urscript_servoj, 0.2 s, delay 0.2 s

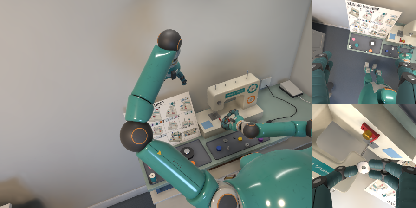R joints 50 42 -56 119 -7 -81 -54, 552 -123 157, 91 0 -42, -27 76 -59, 19, tips 0 -20 130, 12 16 131, -12 16 131. L joints 150 70 -91 83 -62 110 -36, 423 230 601, 27 6 -96, 14 -99 -2, 126, tips 0 75 145, 12 -74 147, -12 -74 147. Torso joints 473. Base. Camera -246 401 1136, 75 -13 -65, -30 -94 -17
servoj([0.8648, 0.7377, -0.9693, 2.0793, -0.1231, -1.4053, -0.9493]) # right
rq_move(217) # right
set_thumb([0.000, -0.020, 0.130]) # right
set_index([0.012, 0.016, 0.131]) # right
set_middle([-0.012, 0.016, 0.131]) # right
servoj([2.6156, 1.2161, -1.5867, 1.4424, -1.0790, 1.9201, -0.6338]) # left
rq_move(0) # left
set_thumb([0.000, 0.075, 0.145]) # left
set_index([0.012, -0.074, 0.147]) # left
set_middle([-0.012, -0.074, 0.147]) # left
set_torso([0.473])
set_base([0.000, 0.000, 0.0000])

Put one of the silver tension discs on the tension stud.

servoj([0.7068, 0.6317, -0.8364, 1.9943, -0.5200, -1.1842, -0.4874]) # right
rq_move(248) # right
set_thumb([0.000, -0.016, 0.128]) # right
set_index([0.012, 0.012, 0.129]) # right
set_middle([-0.012, 0.012, 0.129]) # right
